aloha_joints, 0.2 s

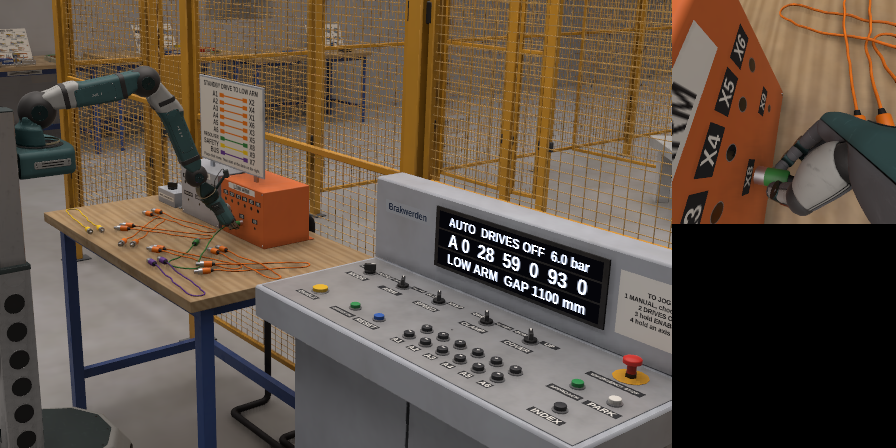R joints 12 71 88 -11 111, 686 -106 917, 70 43 -57, -9 -74 -66, 4, tips 13 34 123, 15 62 126, 7 45 63. Torso joints 867. Base. Camera -904 -2778 1824, 58 76 -28, 80 -60 2
[0.208, 1.245, 1.541, -0.187, 1.933, 0.04, 0.013, 0.034, 0.123, 0.015, 0.062, 0.126, 0.007, 0.045, 0.063, 0.867, 0.000, 0.000, 0.000]

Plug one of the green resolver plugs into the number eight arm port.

[0.207, 1.239, 1.557, -0.206, 1.932, 0.00, 0.020, 0.068, 0.106, 0.023, 0.024, 0.106, 0.007, 0.045, 0.063, 0.867, 0.000, 0.000, 0.000]
